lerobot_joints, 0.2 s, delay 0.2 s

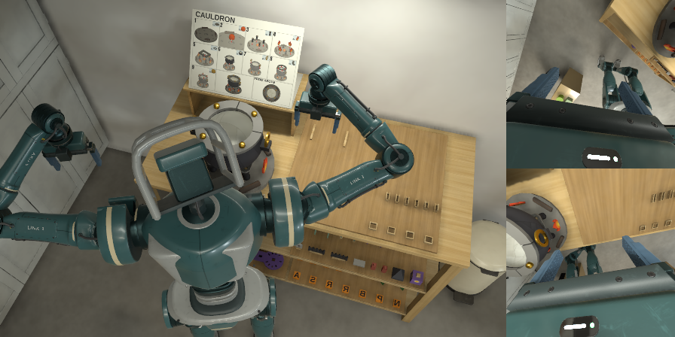R joints 101 74 -80 110 101 -108 60, 387 -361 356, 0 1 -100, -38 -93 -1, 110. L joints 133 84 -99 122 -67 115 -136, 299 364 403, 0 0 -100, 0 -100 0, 110. Torso joints 465. Base. Camera -483 -111 1469, 55 -3 -84, -10 -99 -4
{"right_j1.pos": 101.5, "right_j2.pos": 73.9, "right_j3.pos": -80.0, "right_j4.pos": 109.8, "right_j5.pos": 101.1, "right_j6.pos": -108.5, "right_j7.pos": 60.4, "right_grip.pos": 100, "left_j1.pos": 132.8, "left_j2.pos": 83.6, "left_j3.pos": -98.8, "left_j4.pos": 122.2, "left_j5.pos": -66.6, "left_j6.pos": 115.3, "left_j7.pos": -136.4, "left_grip.pos": 100, "t1.pos": 465.4, "forward.pos": 0.0, "left.pos": 0.0, "turn_left.pos": 0.0}

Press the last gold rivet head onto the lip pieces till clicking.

{"done": true}
